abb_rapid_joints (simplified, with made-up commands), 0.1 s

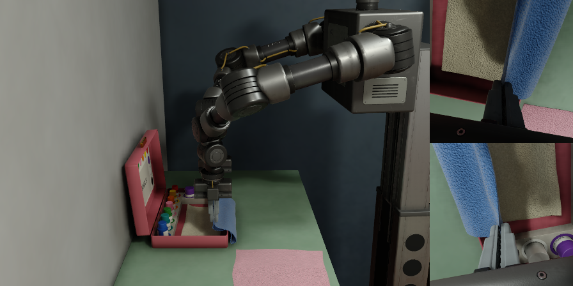R joints 76 7 -116 77 -60 -7 74, 504 -87 76, -1 1 -100, 100 -6 -1, 2. L joints 79 10 -120 78 -56 -5 67, 516 124 77, 0 0 -100, -100 5 0, 2. Torso joints 938. Camera 530 1444 723, -2 -96 -30, -100 2 -2
T_ROB_R: MoveAbsJ [76.1,6.8,-115.9,76.7,-59.9,-6.8,74.2], v10, fine, tool0;
T_ROB_R: g_MoveTo 2.4;
T_ROB_L: MoveAbsJ [78.6,10.1,-120.4,78.2,-56.1,-4.5,67.0], v10, fine, tool0;
T_ROB_L: g_MoveTo 2.3;
Set_torso [938.4];

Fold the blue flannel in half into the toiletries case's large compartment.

T_ROB_R: MoveAbsJ [74.8,5.6,-116.7,71.1,-58.4,-5.2,70.7], v300, fine, tool0;
T_ROB_R: g_MoveTo 0.2;
T_ROB_L: MoveAbsJ [77.1,8.3,-121.1,72.0,-54.9,-2.6,63.6], v300, fine, tool0;
T_ROB_L: g_MoveTo 1.5;
